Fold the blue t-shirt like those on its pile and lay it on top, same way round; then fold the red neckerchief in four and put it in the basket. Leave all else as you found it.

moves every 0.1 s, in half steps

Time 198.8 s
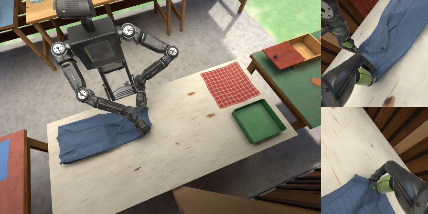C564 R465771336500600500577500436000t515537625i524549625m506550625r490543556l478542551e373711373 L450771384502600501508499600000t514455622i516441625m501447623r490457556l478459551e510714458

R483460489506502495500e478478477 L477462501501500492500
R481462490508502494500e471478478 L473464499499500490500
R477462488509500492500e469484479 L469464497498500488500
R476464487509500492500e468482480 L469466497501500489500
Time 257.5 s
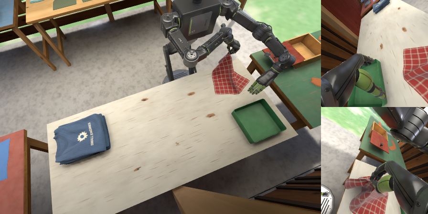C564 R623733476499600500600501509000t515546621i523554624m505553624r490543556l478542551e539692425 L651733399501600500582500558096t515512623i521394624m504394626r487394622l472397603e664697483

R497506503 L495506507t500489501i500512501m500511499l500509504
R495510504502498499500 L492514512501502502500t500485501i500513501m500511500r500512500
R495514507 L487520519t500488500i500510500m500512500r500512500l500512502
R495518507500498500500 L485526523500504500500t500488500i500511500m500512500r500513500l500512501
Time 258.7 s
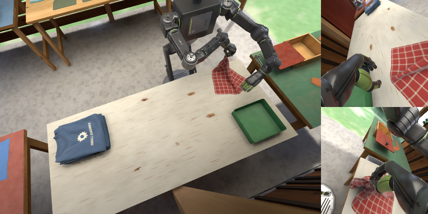C564 R621745479500600500599500513000t515546621i523554624m505553624r490543556l478542551e538698426 L644751411500600500586500552038t515479624i521426626m504424625r488425622l472424609e669708494

R495522507502498499500 L489536517501504502500t500501500
R495522507500498500500 L490536516500504500500
R495522507 L490536516
R494522505 L492538515500502500500
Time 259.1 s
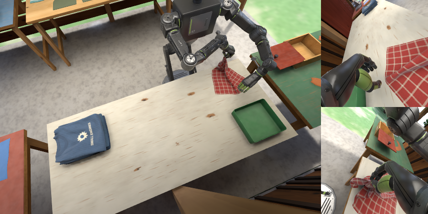C564 R620749480500600500599500514000t515546621i523554624m505553624r490543556l478542551e537701426 L642759414500600501587500550039t515480624i521426626m504426625r488425622l472424609e669712497

R494522505 L492540515500504500500
R494522505 L492538512
R494520505 L493536511500502500500e500510506
R494516505 L495530510
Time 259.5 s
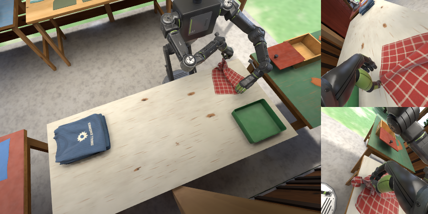C564 R619754481500600500599500514000t515546621i523554624m505553624r490543556l478542551e537704427 L641767416500600501588500548039t515480624i521426626m504426625r488425622l472424609e669715499

R495512504 L495522507500502500500
R497508503 L495514504
hold
L498502501
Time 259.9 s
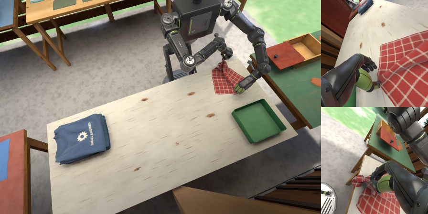C564 R619755482500600501599500514000t515546621i523554624m505553624r490543556l478542551e536706427 L641769417500600501588500547039t515480624i521426626m504426625r488425622l472424609e668717499

R498502501
hold
hold
L498502501
L498510501499500498500
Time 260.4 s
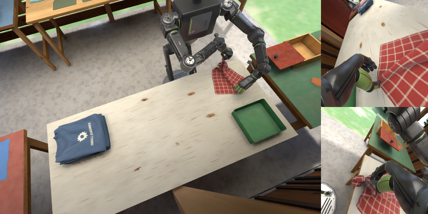C564 R619755482500600500599500514000t515546621i523554624m505553624r490543556l478542551e537706427 L641770417500600501588500547039t515480624i521426626m504426625r488425622l472424609e668717499

L497520503
L497526503
L497526503
L498526501
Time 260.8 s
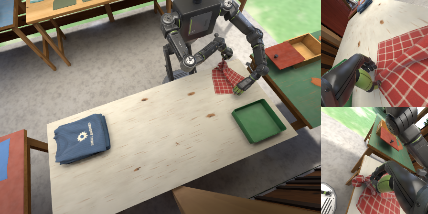C564 R619755482500600500599500514000t515546621i523554624m505553624r490543556l478542551e537706427 L641775417500600500588500547039t515480624i521426626m504426625r488425622l472424609e667719500

L500526503
L498526504
L497524503
L498518501499500498500i500499500
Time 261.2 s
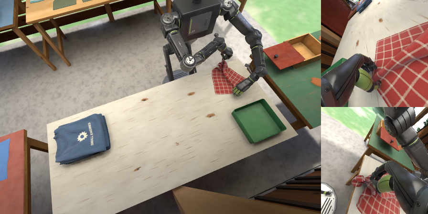C564 R619755482500600500599500514000t515546621i523554624m505553624r490543556l478542551e537706427 L641779417499600499588501547038t515480624i521428625m504427625r488425622l472424609e666721499

L500514503m500498500
L500512503i500497500
L500510503i500496500
L500508503i500496501m500498501
L500506503
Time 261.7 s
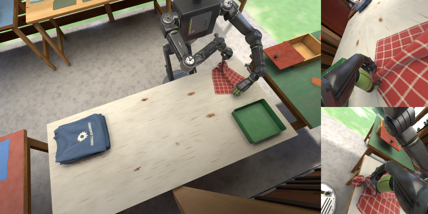C564 R619755482500600500599500514000t515546621i523554624m505553624r490543556l478542551e537706427 L641779417500600499588500547039t515480624i521427625m504426625r488425622l472424609e666721500

hold
Li500496501
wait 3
Lt500495500i500505500m500505500r500505500l500505500
L497506503
Li500506500m500505500r500505500l500505500
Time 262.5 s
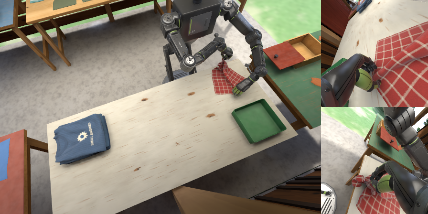C564 R619755482500600500599500514000t515546621i523554624m505553624r490543556l478542551e536706427 L641779417500600499588501547034t515477624i521428626m504429625r488429622l472427609e666721500

Lt500496500i500506500m500505500r500505500l500505500
L501506504i500506500m500505500r500505500l500505500
Lt500496500i500506500m500505500r500505500l500505500
Lt500496500i500506500m500505500r500505500l500505500
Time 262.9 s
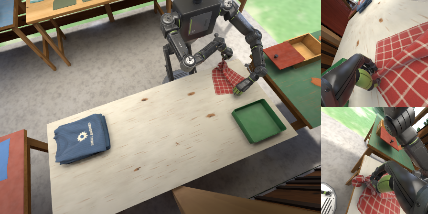C564 R619755482500600500599500514000t515546621i523554624m505553624r490543556l478542551e536706427 L641778417500600499588501547024t515473624i521434626m504434625r488435622l472433609e666721500

Lt500496500i500506500m500505500r500505500l500505500
Lt500496500i500507500m500505500r500505500l500505500
Lt500496500i500507500m500505500r500505500l500505500
Lt500496500i500507500m500505500r500505500l501505500
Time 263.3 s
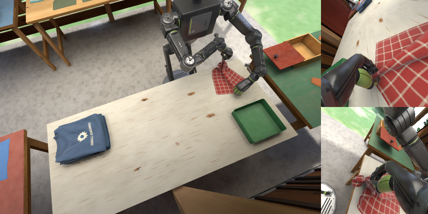C564 R619755482500600500599500514000t515546621i523554624m505553624r490543556l478542551e536706427 L641778417500600499588501547013t515469624i521441626m504440626r488441622l472439609e666721500

Lt500495500i500507499m500505500r500505500l501505500
Lt500495500i500508499m500506500r500505500l500505500
Lt500494500i500507499m500506500r500505500l500505500
Lt500493500i500506499m500506500r500505500l500505500
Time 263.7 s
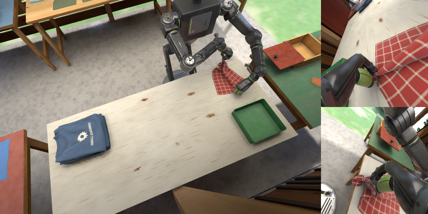C564 R619755482500600500599500514000t515546621i523554624m505553624r490543556l478542551e537706427 L641778417500600499588501547004t515466625i521448626m504447626r488447622l472446609e666721500

Lt500492499i500505498m500506499r500505500l500505500
Lt500495499i500504499m500501500r500505500l500504500
Lt500489497i499506498m500502499
L500506503t501483494i499509496m500503498
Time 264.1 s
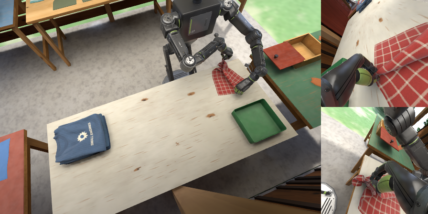C564 R619755482500600500599500514000t515546621i523554624m505553624r490543556l478542551e537706427 L641778417500600499588500548000t515465626i522450626m504450625r487453622l472451609e666721500

Lt501481493i498511496m500504498
hold
hold
hold
hold
hold
hold
L498506501
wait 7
L498504501
hold
hold
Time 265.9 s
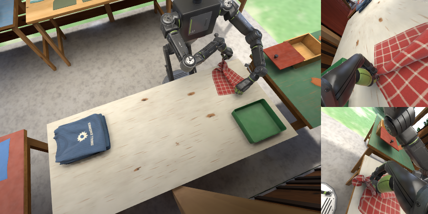C564 R619755482500600500599500514000t515546621i523554624m505553624r490543556l478542551e537706427 L641779417500600500588500548000t514464625i520450626m504451625r488453622l472451609e666721500

L498506501
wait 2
L500496500
R499500498 L502484499
L502470496
R499498498 L502462493
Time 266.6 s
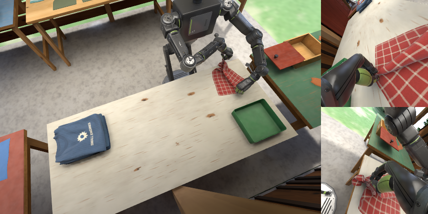C564 R619755481500600500599500514000t515546621i523554624m505553624r490543556l478542551e536706427 L641775417500600500588500547000t514464625i520450626m504451625r488453622l472451609e667719499

R499498498 L502460490
R499498496 L504460489501500502500
L505462488
R499498498 L506464485500498500500
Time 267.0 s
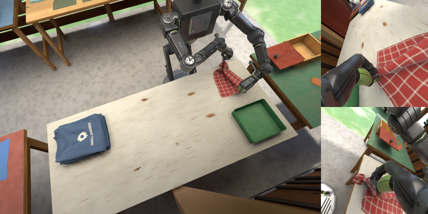C564 R619754480500600500599500514000t515546621i523554624m505553624r490543556l478542551e536705427 L643767414500600500588500547000t514464625i520450626m504451625r488453622l472451609e667716497

R499498498 L507464484500496500500
L509466482500496500500
R499500498 L507474484
L504480486500498500500
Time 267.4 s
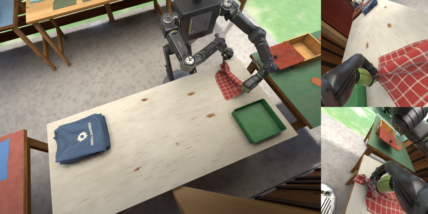C564 R619754480500600500599500514000t515546621i523554624m505553624r490543556l478542551e536705427 L645760410500600500587500549000t514464625i520450626m504451625r488453622l472451609e667713494

R500500500 L502490493
hold
R498500501 L498500501499500498500
hold
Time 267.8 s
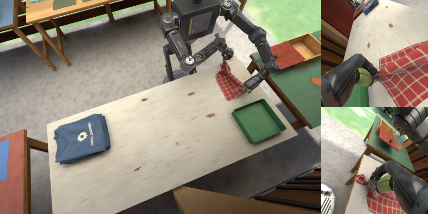C564 R620754480500600500599500514000t515546621i523554624m505553624r490543556l478542551e536705427 L645758409500600500587500550000t514464625i520450626m504451625r488453622l472451609e667712493

hold
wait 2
R498496501 L499496498
R500490500 L502488496
R502484496 L504480492500498500500
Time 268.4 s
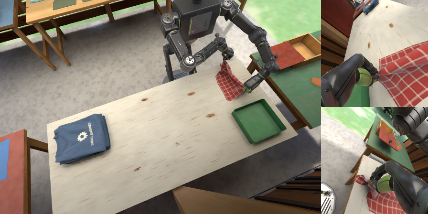C564 R620753479500600501599500514000t515546621i523554624m505553624r490543556l478542551e536704427 L645757409500600500587500550000t514464625i520450626m504451625r488453622l472451609e667711492

R503480495 L507476489
R503474495 L507470486500498500500
R505470496 L508464485500498500500
R505468496497500500500 L508462485500498500500
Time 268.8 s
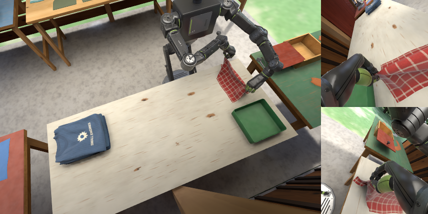C564 R621747478500600500599500514000t515546621i523554624m505553624r490543556l478542551e537701426 L647751406500600500586500551000t514464625i520450626m504451625r488453622l472451609e666708489

R505468496e507470496 L507462486500496500500
R505466496500502500500 L507462489
R505468496 L509462489e498470486
R503468495500502500500 L507460489499498498500
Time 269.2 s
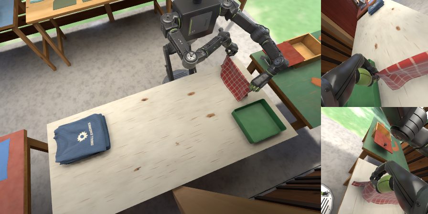C564 R622740477500600500599500513000t515546621i523554624m505553624r490543556l478542551e538695425 L650742403499600500585500553000t514464625i520450626m504451625r488453622l472451609e665703486

R505466496500502500500 L507460489499496498500
R504468499500502500500 L506460492500496500500
R503468500500502500500 L506458492
R501472502500502500500e506474500 L505464493500498500500
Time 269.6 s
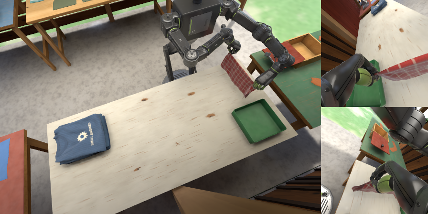C564 R624733476500600500599500512000t515546621i523554624m505553624r490543556l478542551e539691425 L651733401500600500584500555000t514464625i520450626m504451625r488453622l472451609e665698484

R501476502e506466500 L503470495
R500482503e502466499 L503478497
R500488503e502474496 L502484499500498500500
R500494503500502500500
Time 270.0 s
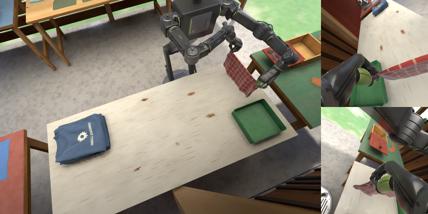C564 R625728475500600499599500511000t515546621i523554624m505553624r490543556l478542551e540684425 L652728400499600500583500556000t514464625i520450626m504451625r488453622l472451609e664695483

hold
hold
hold
hold
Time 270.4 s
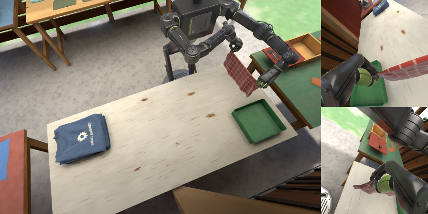C564 R625728475500600499599500510000t515546621i523554624m505553624r490543556l478542551e540683425 L652728400499600500583500556000t514464625i520450626m504451625r488453622l472451609e664695482

hold
hold
R495506504 L497506500499500498500
R491512502 L494510500
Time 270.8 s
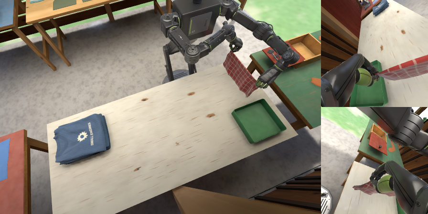C564 R625728475500600499599500510000t515546621i523554624m505553624r490543556l478542551e540684425 L652728400500600500583500556000t514464625i520450626m504451625r488453622l472451609e664695483

R490520501502500499500 L493518498
R489524499 L490522498
R486528499 L486528496
R483532496502498499500 L483532496
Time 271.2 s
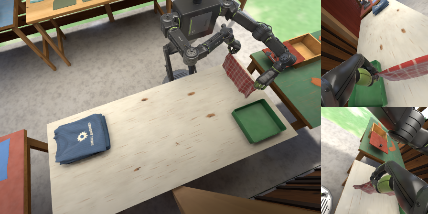C564 R623733474500600500599500510000t515546621i523554624m505553624r490543556l478542551e538687424 L651732399500600500583500556000t514464625i520450626m504451625r488453622l472451609e664697483

R479536494 L479534494500500497500
R475538495 L476536494
R471538493500500497500 L472536492
R468536493500500494500 L469536492500498497500
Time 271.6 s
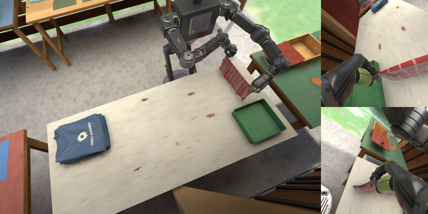C564 R619740472501600500599499511000t515546621i523554624m505553624r490543556l478542551e532692422 L646739397501600500583499556000t514464625i520450626m504451625r488453622l472451609e662701482

R465536493500500494500 L467534492
R464534491500500494500 L467530489
R465532490 L467530489502498499500
R465532490502500496500 L464530488e483506489
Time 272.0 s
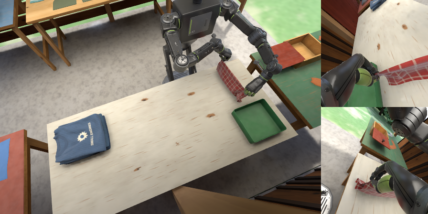C564 R612747470505600501599494511000t515546621i523554624m505553624r490543556l478542551e523698420 L639747395502600501582497557000t514464625i520450626m504451625r488453622l472451609e659704480

R463532490500500494500 L464530488500498497500
R463532490 L464530488500498497500
R463532490500500497500t505527484e452516496 L463530490
R463532490500500494500e453516500 L465528490500498497500
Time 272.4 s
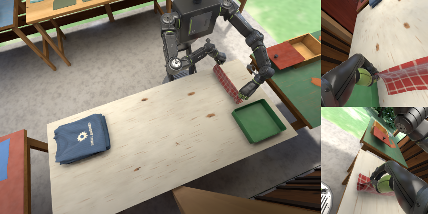C564 R604754467509600501599491511000t515546621i523554624m505553624r490543556l478542551e513703420 L631753392504600502581496558000t514464625i520450626m504451625r488453622l472451609e655706477

R465532490500500494500 L467530489
R465532490500500494500 L467532489502498499500
R465534490500500494500 L468532490502498499500
R465534490500500494500 L468530490500498497500
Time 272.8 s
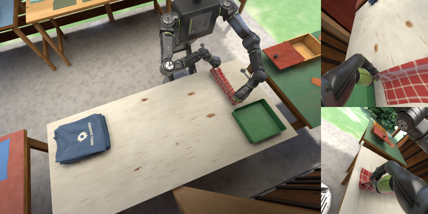C564 R597760465513599502598487511000t515546621i523554624m505553624r490543556l478542551e502707421 L624760390505600503580494560000t514464625i520450626m504451625r488453622l472451609e650709474

R467532492500500494500 L468530490500498497500
R467532492500500494500 L467530492
R468534490500500494500 L469532492502498499500
R468534490500502494500 L469532492502498499500
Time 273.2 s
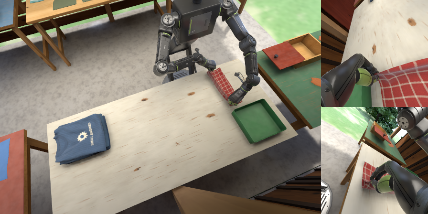C564 R590767462518598503598482511000t515546621i523554624m505553624r490543556l478542551e491712423 L617767387506600505579492561000t514464625i520450626m504451625r488453622l472451609e644711472

R467534489500502494500 L468530490500498497500
R468532490500500494500 L469530492
R471528490500500494500 L471528493
R475524492500500494500 L476524494502500499500
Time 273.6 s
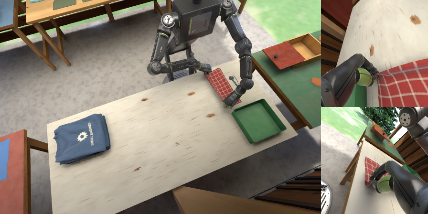C564 R583774460522597503597478511000t515546621i523554624m505553624r490543556l478542551e481715427 L611773385508600505578491561000t514464625i520450626m504451625r488453622l472451609e637713469

R478522492500500494500 L479518494
R482518494499500496500 L483514496500500497500
R487514498499500496500 L487512498
R492510499 L492510499
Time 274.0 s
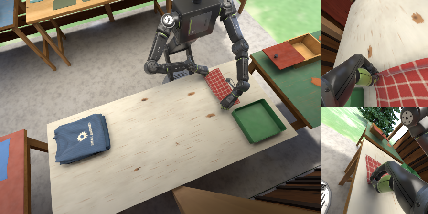C564 R580778458526597503596474511000t515546621i523554624m505553624r490543556l478542551e475716430 L607777384509599506578489561000t514464625i520450626m504451625r488453622l472451609e632713467

R496506498 L496506501
L498502501
hold
hold
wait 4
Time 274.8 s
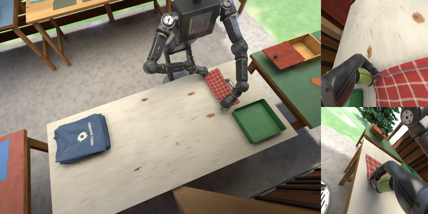C564 R579778458526597503596474510000t515546621i523554624m505553624r490543556l478542551e474716430 L606777384509599506578489561000t514464625i520450626m504451625r488453622l472451609e631713466

R503502503
hold
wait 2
Rt504523487i497487494m500487493r500500501 Lt502485495i500508497m500501499r500497500l500498500
Rt502505497i499499498m501500498r501498503l500500502 Lt501497498i501496500m500491501r500492500l498490501
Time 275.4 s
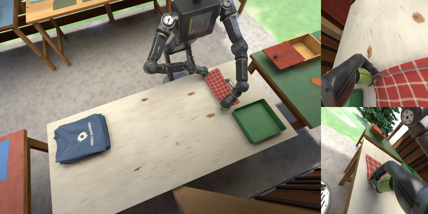C564 R579778458526597503596474510000t515546621i523554624m505553624r490543556l478542551e475716430 L606777384509599506578489561000t514464625i520450626m504451625r488453622l472451609e631714466

Rt500483503i501514501m502515501r500498505l501497505 Lt501511499i501484501m500481501r499477501l499479501
Rt500474504i501518501m502520502r500498508l501497507 Lt500517500i500483500m500478501r499476500l500478500
Rt499471504i501518501m501520502r500499507 Li500481500m500484500r500482500l501486499
Rt499485501i500509500m500509500l500500504 L500500503t500509500i500489499r501492499l501492499
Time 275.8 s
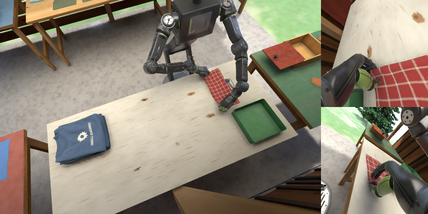C564 R579778458526596503596474511030t515526624i524571625m507571625r490540564l479539558e475716430 L606777384509599506578489561031t515477625i521433626m504429626r487429622l471428610e631713466

R498502501i500502500m500502500l500500502 Ll501496499
Rt500496500r500500501
hold
Rt500495501
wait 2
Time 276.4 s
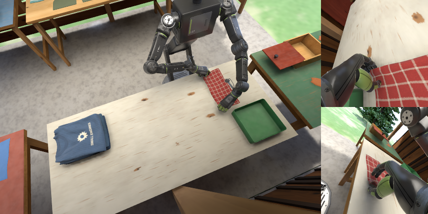C564 R579778458526597503596474511037t515522624i524573625m507574625r490540566l478539559e475716430 L606777384509599506578489561038t515480624i521427625m504427626r488426621l472425609e631714466

Rt499495501
hold
Rt499494501
hold
R494504500 L494500500
R485504494500500503500 L483500496
R475500492500500506500 L474498494501500502500
